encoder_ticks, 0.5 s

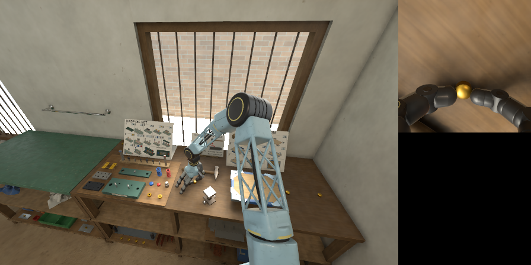R joints 14 48 27 105 -36 36 -74, 707 71 10, 0 -1 -100, -34 94 0, 17, tips 0 -22 157, 30 115 165, 0 18 159, -30 115 165. Torso joints 480. Base. Head -12 33. Camera 27 185 872, 82 -18 -55, -21 -98 0
2207,2600,2355,3242,1635,2454,1205,17,0,-22,157,30,115,165,0,18,159,-30,115,165,480,0,0,2048,1910,2429

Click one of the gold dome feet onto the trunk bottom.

2216,2581,2368,3244,1647,2472,1195,2,0,-20,156,30,111,168,0,14,158,-30,111,167,480,0,0,2048,1910,2429
